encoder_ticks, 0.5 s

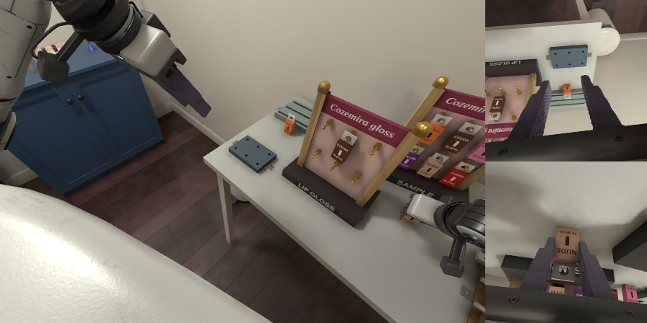R joints 74 47 -99 101 39 -59 78, 585 -240 40, 57 -5 -82, 9 100 0, 33. L joints 53 65 -16 133 84 -107 41, 411 288 316, 49 -12 -87, 22 98 -1, 46. Torso joints 390. Base. Head 28 49. Camera 139 37 556, 58 31 -75, 47 -88 0
2893,2582,917,3194,2488,1373,2931,33,2648,2786,1871,3566,3003,828,2511,46,390,0,0,2048,2366,2605

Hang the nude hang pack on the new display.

2925,2567,938,3289,2501,1259,2988,32,2644,2787,1872,3567,3001,831,2510,46,391,0,0,2048,2366,2605
